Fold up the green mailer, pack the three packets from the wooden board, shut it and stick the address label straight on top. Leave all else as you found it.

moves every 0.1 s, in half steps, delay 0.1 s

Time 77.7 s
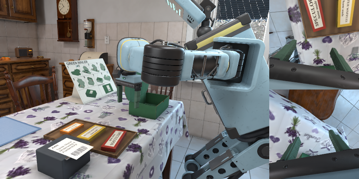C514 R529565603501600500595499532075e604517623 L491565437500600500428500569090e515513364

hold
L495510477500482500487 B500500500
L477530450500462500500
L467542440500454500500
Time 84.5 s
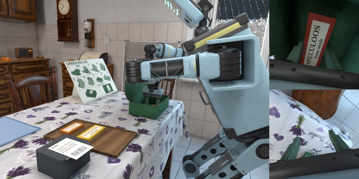C514 R526564601501600500595499533075e600517623 L527598517500600500411500545055e501530446

L500500500500500500500
hold
hold
hold
L500500500500500500533
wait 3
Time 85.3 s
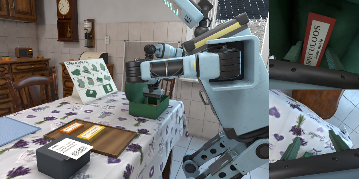C514 R526564601501600500595499533075e600517623 L527598517500600500411500545077e501530446

hold
hold
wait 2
L500496500
L500458498
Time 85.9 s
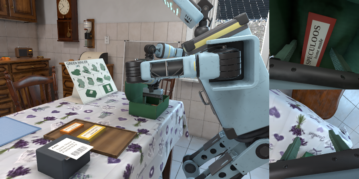C514 R526564601501600500595499533075e600517623 L527598517500600500411500545088e501530446

L500410492
L492388473
L482394453
L466428426
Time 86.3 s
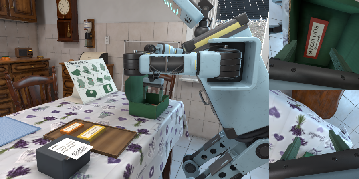C514 R526564602501600500595499533075e600517623 L526579513500600500411500545088e499522443

L452470402
L444494389500498498500
L441500388
L443502387498498500500
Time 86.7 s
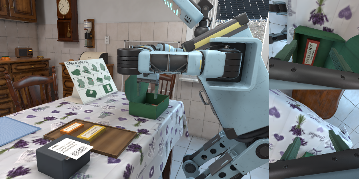C514 R526564601501600500595499533075e600517623 L515572492501600501410500544088e494517421

L443502387498496500500e514494372
L439500388500496500500e524492374
L438500391500496500500e533496385
L432502394e539500394
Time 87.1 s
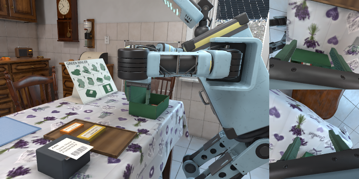C514 R526564601501600500595499533075e600517623 L501572464500600501409500541088e499516387

L423502400500496500500e540500412
L415504408e538500429
L407504418498496500500
L395506430
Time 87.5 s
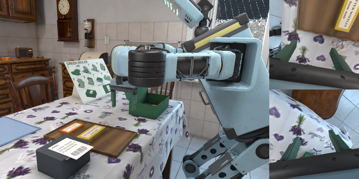C514 R526564601500600500595499533075e600517623 L483573443501600500408500539088e507516371

L388510444500498500500
L388522454500496502500
L396536461
L431532474
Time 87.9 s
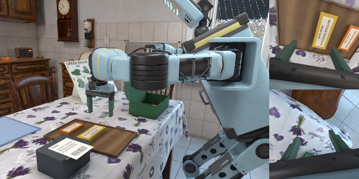C514 R526564601501600500595499533075e600517623 L462577433501600500407501537088e507518371

L472514492
hold
hold
hold
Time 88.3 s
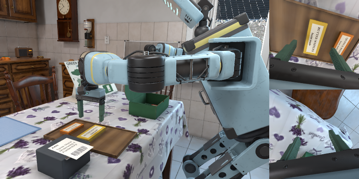C514 R526564601501600500594499533075e600517623 L456580431500600500407500537088e506519373

hold
L501526506500500500495
L502552510e497516507
L504566507500502500500e496520509
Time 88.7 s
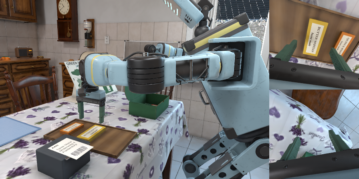C514 R526564601501600500595499533075e600517623 L456586432501600500407501537083e506521374

L501560506
L501548504
L500532500
L500518500
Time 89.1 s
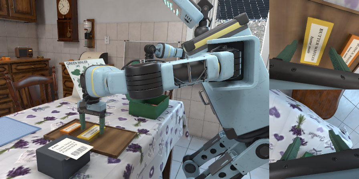C514 R526564601501600500594499533075e600517623 L456596432500600500408500538083e505526375

hold
hold
hold
L500498500500500500472
hold
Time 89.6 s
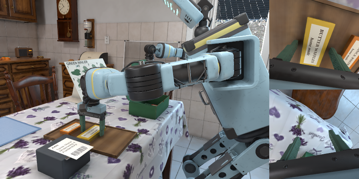C514 R526564601501600500595499533075e600517623 L456597432500600500408500538082e505526376

L500500500
hold
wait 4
L500496500
L500486500
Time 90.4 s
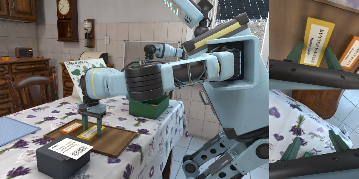C514 R526564601501600500595499533075e600517623 L456597432500600500408500538057e505526376

L509460502
L526424509
L549412520500502500500
L574426529
